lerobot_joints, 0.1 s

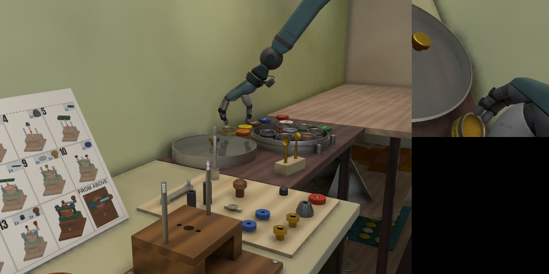R joints -16 73 72 -1 -9, 714 199 938, 3 -9 -100, 92 40 -1, 56, tips 15 11 125, 24 82 125, 6 82 125. Torso joints 864. Base. Camera 160 1484 1250, 45 -86 -26, -89 -46 -1
{"j1.pos": -16.1, "j2.pos": 72.6, "j3.pos": 71.6, "j4.pos": -1.1, "j5.pos": -9.4, "grip.pos": 58, "thumb_x.pos": 14.8, "thumb_y.pos": 11.5, "thumb_z.pos": 124.5, "index_x.pos": 24.2, "index_y.pos": 82.3, "index_z.pos": 125.5, "middle_x.pos": 6.4, "middle_y.pos": 82.4, "middle_z.pos": 125.4, "t1.pos": 864.2, "forward.pos": 0.0, "left.pos": 0.0, "turn_left.pos": 0.0}

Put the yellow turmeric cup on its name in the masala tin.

{"j1.pos": -15.6, "j2.pos": 76.8, "j3.pos": 63.4, "j4.pos": 2.1, "j5.pos": -13.1, "grip.pos": 58, "thumb_x.pos": 14.8, "thumb_y.pos": 11.6, "thumb_z.pos": 124.5, "index_x.pos": 24.1, "index_y.pos": 82.1, "index_z.pos": 125.5, "middle_x.pos": 6.3, "middle_y.pos": 82.9, "middle_z.pos": 125.4, "t1.pos": 864.3, "forward.pos": -0.1, "left.pos": 0.0, "turn_left.pos": 0.0}
